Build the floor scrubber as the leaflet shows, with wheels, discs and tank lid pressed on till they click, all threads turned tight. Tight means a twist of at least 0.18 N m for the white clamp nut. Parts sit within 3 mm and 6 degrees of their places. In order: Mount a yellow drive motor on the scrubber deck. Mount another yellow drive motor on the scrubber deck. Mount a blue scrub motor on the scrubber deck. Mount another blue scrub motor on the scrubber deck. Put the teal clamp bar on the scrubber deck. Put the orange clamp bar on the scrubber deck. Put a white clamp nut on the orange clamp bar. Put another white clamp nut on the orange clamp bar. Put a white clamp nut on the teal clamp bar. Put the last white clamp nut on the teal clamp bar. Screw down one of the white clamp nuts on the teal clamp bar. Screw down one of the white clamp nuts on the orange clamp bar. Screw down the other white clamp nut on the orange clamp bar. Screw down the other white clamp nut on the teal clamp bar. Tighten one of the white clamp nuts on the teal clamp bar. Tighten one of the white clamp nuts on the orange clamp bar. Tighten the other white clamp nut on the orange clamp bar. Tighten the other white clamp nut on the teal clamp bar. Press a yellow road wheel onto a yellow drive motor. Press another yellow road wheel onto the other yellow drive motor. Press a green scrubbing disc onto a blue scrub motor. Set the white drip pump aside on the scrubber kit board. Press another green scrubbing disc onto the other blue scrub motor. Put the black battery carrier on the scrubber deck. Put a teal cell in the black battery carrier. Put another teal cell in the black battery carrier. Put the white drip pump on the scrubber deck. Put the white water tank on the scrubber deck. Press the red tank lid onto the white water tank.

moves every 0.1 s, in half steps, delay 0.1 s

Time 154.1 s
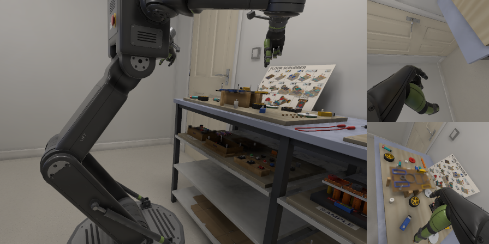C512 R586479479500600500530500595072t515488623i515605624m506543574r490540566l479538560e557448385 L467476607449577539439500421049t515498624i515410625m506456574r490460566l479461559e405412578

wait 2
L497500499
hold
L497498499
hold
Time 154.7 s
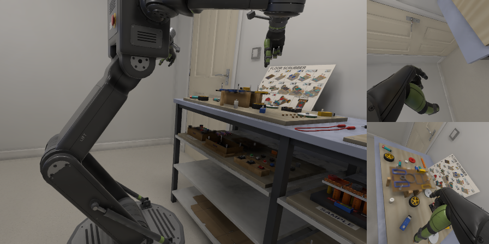C512 R586479479500600500530500595072t515488623i515605624m506543574r490540566l479538560e557448385 L467477607449577539439500421049t515498624i515410625m506456574r490460566l479461559e405412578

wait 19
B497500500
B489500500
L497496497502500499500 B478500500
B467500500
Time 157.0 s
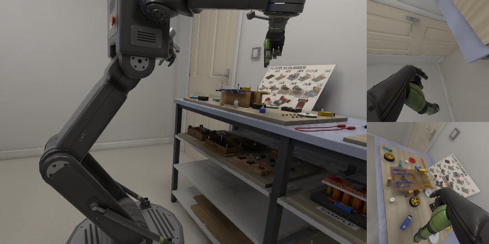C512 R586479478499600500530501595072t515488623i515605624m506543574r490540566l479538560e555448384 L466477607449577539439499421049t515498624i515410625m506456574r490460566l479461559e403412577

B456500500
B448500500
B442500499
B437500499
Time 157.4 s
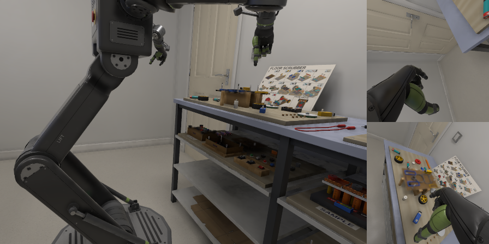C512 R569478469500600500530500595072t515488623i515605624m506543574r490540566l479538560e539448375 L450476598449577539439500421049t515498624i515410625m506456574r490460566l479461559e387412569

B436500500
B436500500
B439500500
B442500500
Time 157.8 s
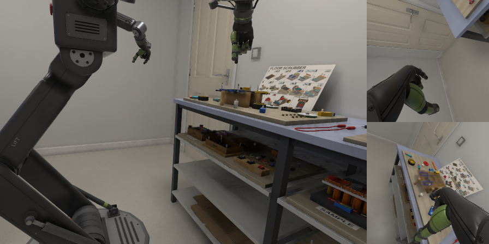C512 R545478456500600500530500595072t515488623i515605624m506543574r490540566l479538560e515448363 L425476585449577539439500421049t515498624i515410625m506456574r490460566l479461559e364412556

B449500500
B458500499
B468500500
B479500500
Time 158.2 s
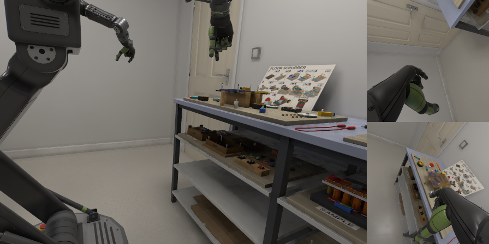C512 R524478445500600500531500595072t515488623i515605624m506543574r490540566l479538560e495448352 L405476574449577540439501421049t515498624i515410625m506456574r490460566l479461559e344412546

B491500500
hold
hold
hold
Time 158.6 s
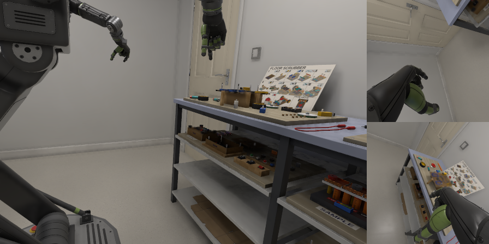C512 R520478443500600500531500595072t515488623i515605624m506543574r490540566l479538560e490448350 L401476572449577539439500421049t515498624i515410625m506456574r490460566l479461559e339412543

hold
hold
hold
hold
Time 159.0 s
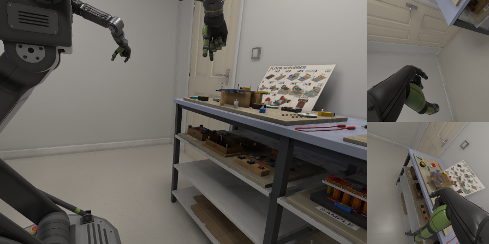C512 R520479443500600500531500595072t515488623i515605624m506543574r490540566l479538560e490448350 L401477572449577539439500421049t515498624i515410625m506456574r490460566l479461559e339412543

hold
hold
hold
hold
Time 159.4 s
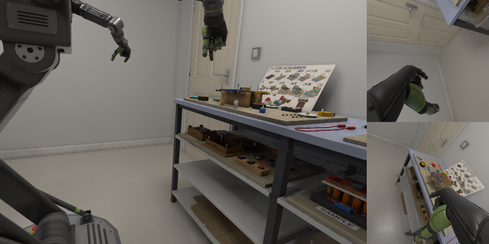C512 R520479443500600500531500595072t515488623i515605624m506543574r490540566l479538560e490448350 L401477572449577539439500421049t515498624i515410625m506456574r490460566l479461559e339412543

hold
hold
hold
hold
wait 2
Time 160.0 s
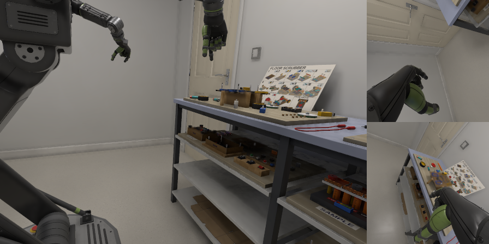C512 R520479443500600500531500595072t515488623i515605624m506543574r490540566l479538560e490448350 L401477572449577539439500421049t515498624i515410625m506456574r490460566l479461559e339412543

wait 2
R499502498 L499502498
R499510498e500512500 L499510498e500512500
R499518498e500522500 L499518498e500522500
R498524496e500528500 L497524497e500528500
R499526498e500532500 L497526499e500530500
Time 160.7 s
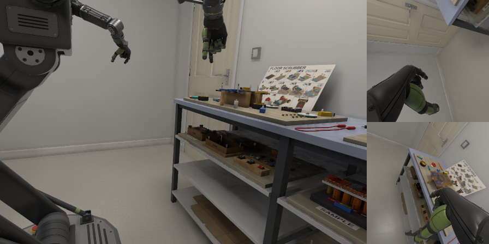C512 R520481443500600500531500595072t515488623i515605624m506543574r490540566l479538560e490451350 L401479572449577539439500421049t515498624i515410625m506456574r490460566l479461559e339415543

R497536499e500538500 L499534498e500536500
R497542499e500542500 L499540498e502542499
R499546498e500546500 L499546498e503546501
R499550498e500548500 L499550498e503548503
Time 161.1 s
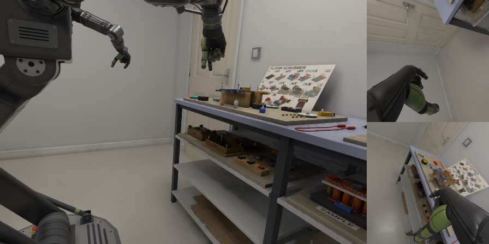C512 R520490443500600500530500595072t515488623i515605624m506543574r490540566l479538560e490459350 L401487572449577539439500421049t515498624i515410625m506456574r490460566l479461559e339423543

R499552498e500550500 L499552498e503548503
R499546498e500546500 L499546498e501546502
R499540498e500544500 L497540497e500544500
R498538496e500542500 L497538497e500542500
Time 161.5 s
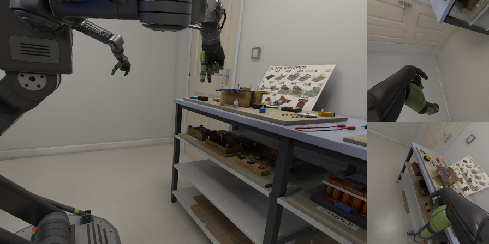C512 R520501443500600500531500595072t515488623i515605624m506543574r490540566l479538560e490469349 L401499572449576539439500421049t515498624i515410625m506456574r490460566l479461559e340433544

R498536496e500540500 L499536498e500538500
R499538498e500538500 L499538498e502538499
R499538498e500540500 L499536498e499540498
R497540499e500544500 L499538498e497544499
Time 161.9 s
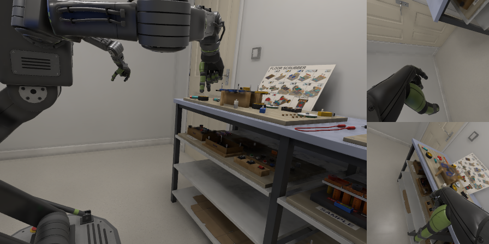C512 R520509443500600500531500595072t515488623i515605624m506543574r490540566l479538560e490478349 L401507572449577539439500421049t515498624i515410625m506456574r490460566l479461559e340442544

R499540498e500544500 L499540498e500544500
R499544498e500544500 L499544498e501544502
R499540498e500542500 L499540498e500542500
R497542499e500542500 L499540498e500544500
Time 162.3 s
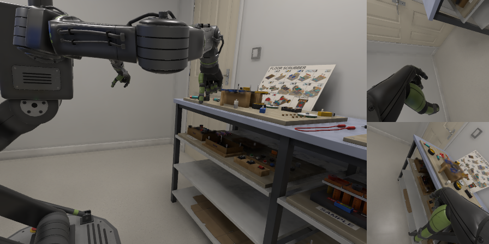C512 R520519443500600500531500595072t515488623i515605624m506543574r490540566l479538560e490488349 L401517572449576539439500421049t515498624i515410625m506456574r490460566l479461559e340451544

R499540498e500542500 L499540498e500542500
R499538498e500542500 L499538498e500542500
R499536498e500542500 L499536498e497540499
R499540498e500542500 L499540498e500542500
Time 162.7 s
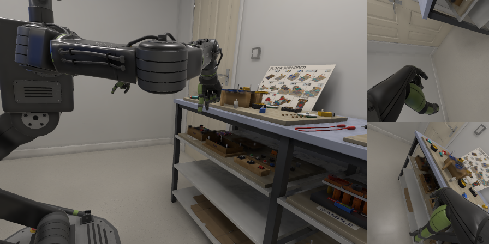C512 R520528443500600500531500595072t515488623i515605624m506543574r490540566l479538560e490497349 L401526572449576539439500421049t515498624i515410625m506456574r490460566l479461559e340460544

R500542500e500542500 L499542498e500542500
R500544500e500544500 L499542498e500544500
R499542498e500544500 L500542500e500544500
R499540498e500544500 L500540500e498544501
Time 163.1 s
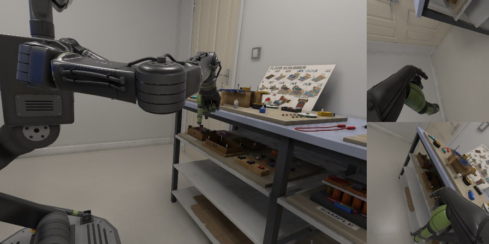C512 R520537443500600500531500595072t515488623i515605624m506543574r490540566l479538560e490506350 L401535572449577539439500421049t515498624i515410625m506456574r490460566l479461559e340470544

R499540498e500542500 L499540498e500542500
R499540498e500542500 L499538498e499542498
R499544498e500544500 L499542498e500544500
R500544500e500544500 L499542498e500544500
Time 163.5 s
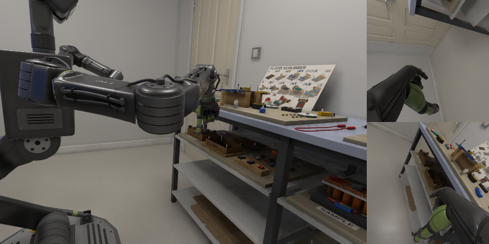C512 R520546443500600500531500595072t515488623i515605624m506543574r490540566l479538560e490515349 L401544572449577539439500421049t515498624i515410625m506456574r490460566l479461559e340479544

R500542500e500544500 L499542498e500544500
R499538498e500542500 L500540500e500542500
R499540498e500542500 L500542500e500542500
R499542498e500542500 L500540500e500542500
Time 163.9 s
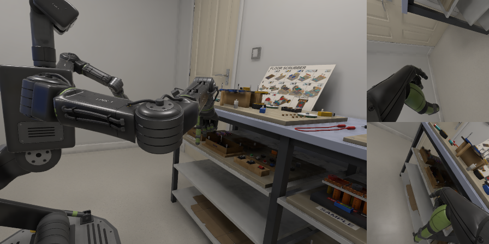C512 R520556443500600500531500595072t515488623i515605624m506543574r490540566l479538560e490525349 L401554572449577539439500421049t515498624i515410625m506456574r490460566l479461559e340489544

R500542500e500542500 L499540498e500542500
R500538500e500542500 L499538498e498542501
R500538500e500540500 L499538498e500540500
R499538498e500540500 L500538500e500540500
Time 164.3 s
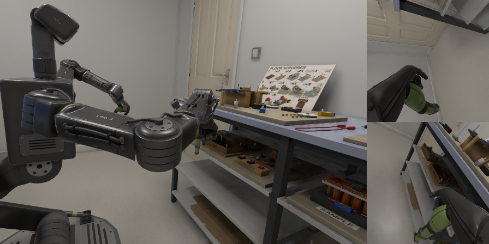C512 R520565443500600500531500595072t515488623i515605624m506543574r490540566l479538560e490534350 L401563572449577539439500421049t515498624i515410625m506456574r490460566l479461559e340498544

R499540498e500540500 L500538500e500540500
R499538498e500540500 L500536500e500540500
R500532500e500536500 L499530498e499536498
R500526500e501534502 L499526498e497534497
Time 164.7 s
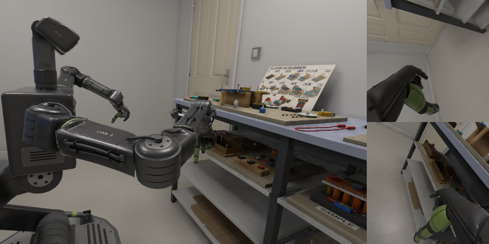C512 R520574443500600500531500595072t515488623i515605624m506543574r490540566l479538560e490543349 L401572572449577539439500421049t515498624i515410625m506456574r490460566l479461559e340506544

R500518500e501526502 L499520498e498526496
R499512498e500516500 L500512500e499516498
hold
R502502499
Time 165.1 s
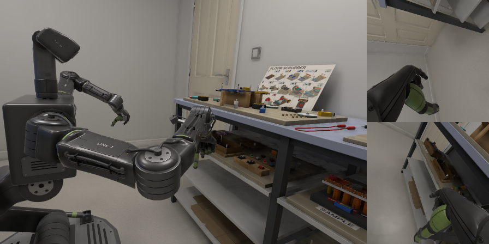C512 R520578443500600500531500595072t515488623i515605624m506543574r490540566l479538560e490548350 L401576572449576539439500421049t515498624i515410625m506456574r490460566l479461559e339512543

hold
hold
hold
hold
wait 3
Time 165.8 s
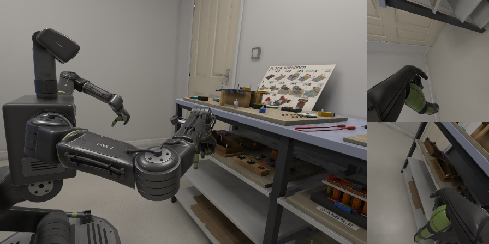C512 R520579443500600500531500595072t515488623i515605624m506543574r490540566l479538560e490548350 L401576572449577539439500421049t515498624i515410625m506456574r490460566l479461559e339512543

L500500500
L497504503
L493512509500496500500
L487520516499494498500
L481532523499492498500
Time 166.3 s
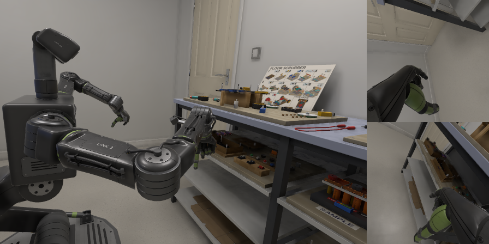C512 R520579443500600500531500595072t515488623i515605624m506543574r490540566l479538560e490549350 L400578573448577538441500420049t515498624i515410625m506456574r490460566l479461559e339513543

L475542528502492499500e486536508
L467554531501490502500e484544509
L463566530501490502500e484550509
L458578530501490502500e484556509
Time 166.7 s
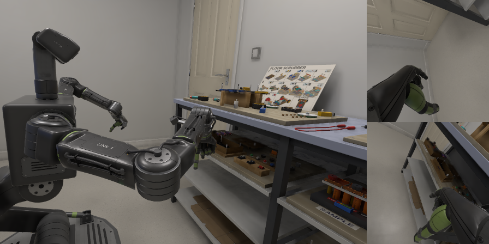C512 R520579443500600500531500595072t515488623i515605624m506543574r490540566l479538560e490549350 L394589580446577535446500416049t515498624i515410625m506456574r490460566l479461559e336520545

L453590528500490504500e486562508
L448602521500492506500e487570505
L446616511501494508500e486576503
L447622502501498508500e492580501
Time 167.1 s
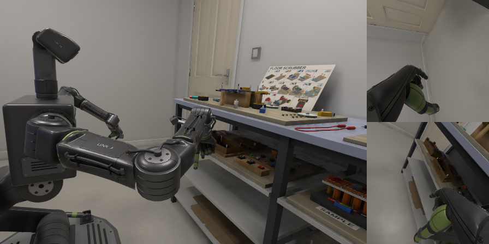C512 R520579443500600500531500595072t515488623i515605624m506543574r490540566l479538560e490549350 L383610585441575531452498412049t515498624i515410625m506456574r490460566l479461559e333534547

L444632495503500512500
L447634491507504512500
L444638490513508512500e504594488
L445634492520512511500e510596483
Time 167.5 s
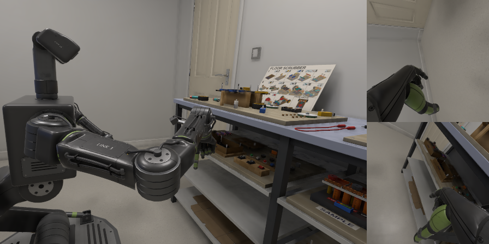C512 R520579443500600500531500595072t515488623i515605624m506543574r490540566l479538560e490549350 L371639585435568533452497412049t515498624i515410625m506456574r490460566l479461559e331553546

L454620497526516511500e512596476
L459606495529522508500e512590471
L470592490529530503500e513582469
L482580483527536502500e514576464
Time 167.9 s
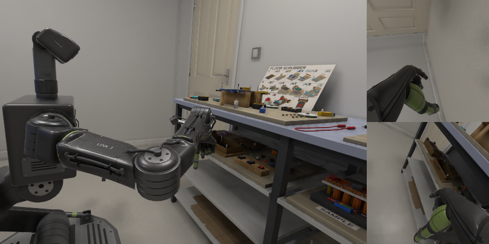C512 R520579443500600500531500595072t515488623i515605624m506543574r490540566l479538560e490549350 L361664585437556554440510421049t515498624i515410625m506456574r490460566l479461559e334573541

L496572474524542501500e515570462
L510568461519546499500e517566461
L522562452512548497500e517560461
L529558443507550495500e514552460
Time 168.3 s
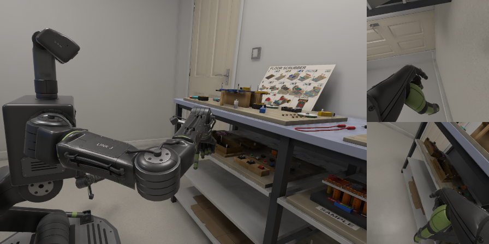C512 R520579443500600500531500595072t515488623i515605624m506543574r490540566l479538560e490549350 L362680579459545579419521446049t515498624i515410625m506456574r490460566l479461559e337589533

L532554435502550495500e515548462
L533548433498546496500
L533542433497544497500
L530536436495538498500
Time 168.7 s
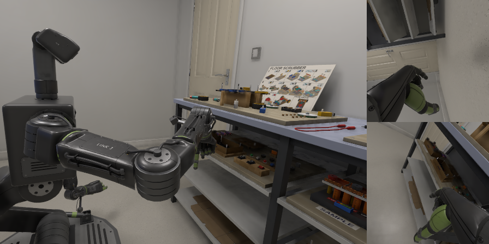C512 R520579443500600500531500595072t515488623i515605624m506543574r490540566l479538560e490549350 L370692566491544589406524478049t515498624i515410625m506456574r490460566l479461559e340600524

L526530442495534498500
L522524452495528498500
L515516464495520498500
L510510477497512499500
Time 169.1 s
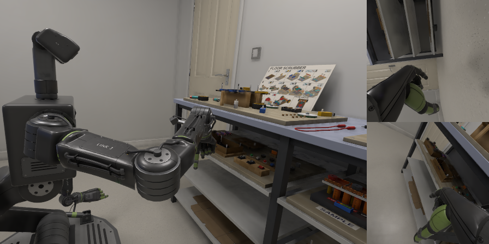C512 R520579443500600500531500595072t515488623i515605624m506543574r490540566l479538560e490549350 L377698554513548587403526500049t515498624i515410625m506456574r490460566l479461559e342605518

L504504490
hold
L498498501500500500500
hold
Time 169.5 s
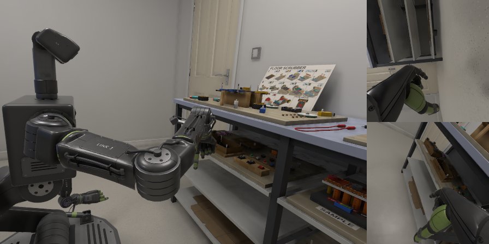C512 R520579443500600500531500595072t515488623i515605624m506543574r490540566l479538560e490549350 L378699552516548586403526504049t515498624i515410625m506456574r490460566l479461559e343606517

hold
hold
L501498502
L503500503
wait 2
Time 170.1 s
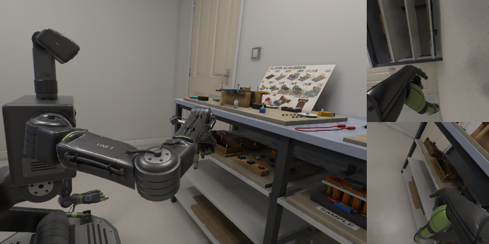C512 R520579443500600500531500595072t515488623i515605624m506543574r490540566l479538560e490549350 L378699552516548586404526504049t515498624i515410625m506456574r490460566l479461559e343606517

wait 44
R500498500 L500496500
R500494500e499492498 L500492500e503492501
R500486500e499486498 L500486500e504488498
R500480500e500480500 L500480500e502482499
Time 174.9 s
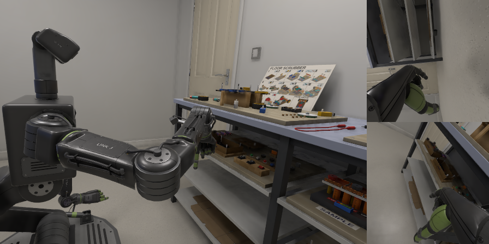C512 R520578443500600500531500595072t515488623i515605624m506543574r490540566l479539560e490548350 L378699552516548586403526504049t515498624i515410625m506456574r490460566l479461559e343606517

R500474500e500474500 L500474500e500474500
R500468500e500468500 L500468500e500468500
R502462499e500464500 L500462500e500462500
R502456499e500460500 L500456500e497456503
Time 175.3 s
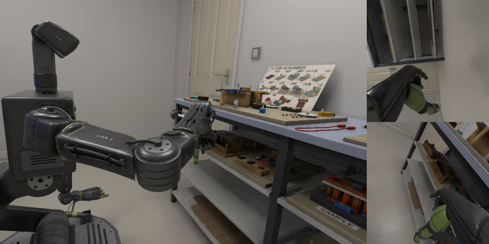C512 R520572443500600500531500595072t515488623i515605624m506543574r490540566l479538560e490542350 L378693552516548586403526504049t515498624i515410625m506456574r490460566l479461559e343600517

R502450499e501456502 L500450500e495452509
R500454500e501458502 L500452500e496454506
R500458500e500460500 L500456500e499456503
R500462500e500460500 L500460500e502460499
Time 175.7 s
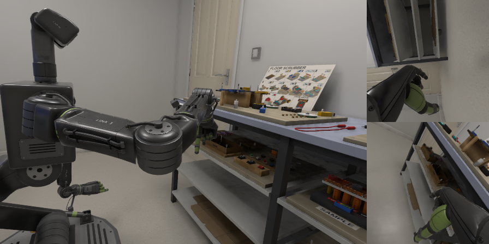C512 R520562443500600500531500595072t515488623i515605624m506543574r490540566l479538560e491533350 L378683552516548586404526504049t515498624i515410625m506456574r490460566l479461559e342590519

R500456500e500458500 L502456499e501458502
R500456500e500460500 L502456499e498458501
R500460500e500460500 L500460500e501460497
R502462499e500460500 L498462501e501462497
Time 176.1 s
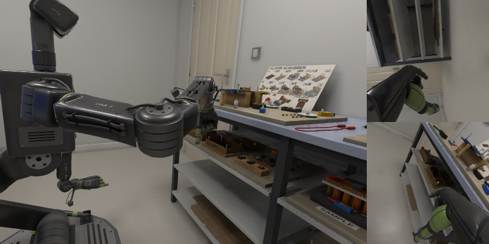C512 R520553443500600500531500595072t515488623i515605624m506543574r490540566l479538560e491524350 L378674552516548586404526504049t515498624i515410625m506456574r490460566l479461559e342581519

R502462499e500460500 L500460500e502462499
R500458500e500460500 L500458500e499458503
R500460500e500462500 L502458499e498460501
R500460500e500462500 L500460500e500460500
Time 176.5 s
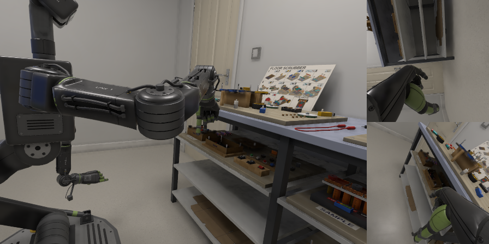C512 R520545443500600500531500595072t515488623i515605624m506543574r490540566l479538560e491516350 L378666552516548586404526504049t515498624i515410625m506456574r490460566l479461559e342573519

R502462499e500462500 L500460500e502462499
R502460499e500460500 L500460500e501462497
R500460500e500460500 L500460500e501460497
R500458500e500458500 L500458500e500458500
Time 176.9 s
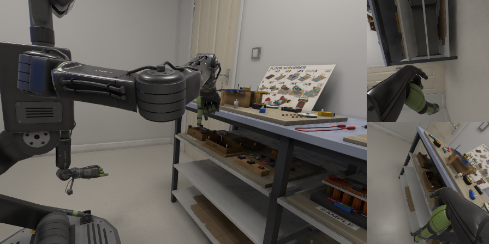C512 R520536443500600500531500595072t515488623i515605624m506543574r490540566l479538560e491507350 L378657552516548586404526504049t515498624i515410625m506456574r490460566l479461559e342564519

R500456500e500458500 L500456500e498458501
R500458500e500460500 L500458500e500458500
R500460500e500460500 L500460500e502460499
R500460500e500460500 L500458500e502460499
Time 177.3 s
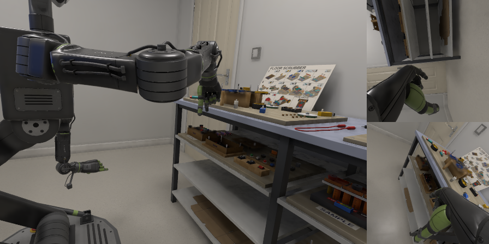C512 R520527443500600500531500595072t515488623i515605624m506543574r490540566l479538560e491498350 L378648552516548586403526504049t515498624i515410625m506456574r490460566l479461559e342555519

R500460500e499460498 L500460500e501460497
R499456498e500458500 L500456500e498458501
R501456497e500458500 L500458500e498458501
R502460499e500460500 L500460500e500460500
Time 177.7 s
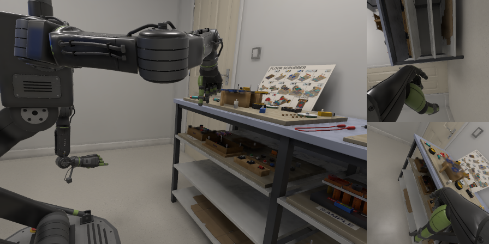C512 R520518443500600500531500595072t515488623i515605624m506543574r490540566l479538560e491489350 L378639552516548586403526504049t515498624i515410625m506456574r490460566l479461559e342546519

R500462500e500462500 L502462499e501462497
R500460500e500462500 L500458500e500460500
R500460500e500462500 L500458500e500460500
R500458500e500460500 L500458500e500460500
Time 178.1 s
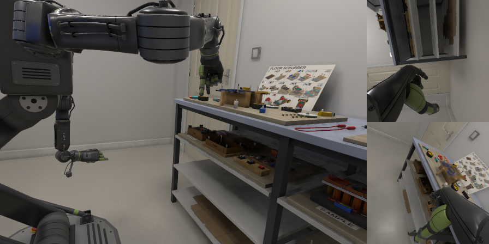C512 R520510443500600500531500595072t515488623i515605624m506543574r490540566l479538560e491481350 L378631552516548586403526504049t515498624i515410625m506456574r490460566l479461559e342538519

R499458498e500460500 L500458500e500460500
R499458498e500460500 L500458500e500460500
R499460498e500460500 L500460500e502460499
R500460500e500460500 L499460498e501462497
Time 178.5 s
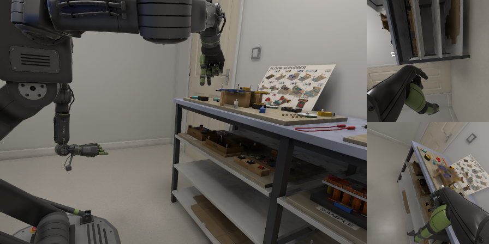C512 R520501443500600500531500595072t515488623i515605624m506543574r490540566l479538560e491472350 L378622552516548586403526504049t515498624i515410625m506456574r490460566l479461559e342529519

R500460500e500458500 L499458498e499460498
R500458500e500458500 L500456500e498458501
R499456498e500458500 L500456500e501458502
R499458498e500460500 L500460500e502460499
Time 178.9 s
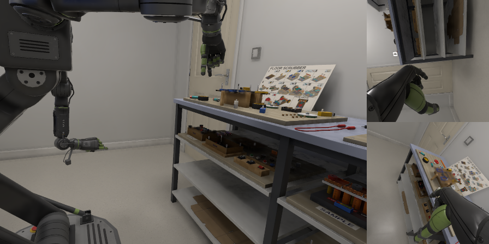C512 R520492443500600500531500595072t515488623i515605624m506543574r490540566l479538560e491463350 L378613552516548586403526504049t515498624i515410625m506456574r490460566l479461559e342520519

R499460498e500462500 L500460500e501462497
R499462498e500462500 L499462498e501462497
R499464498e500462500 L499464498e502464495
R497470499e499464498 L500470500e506472489
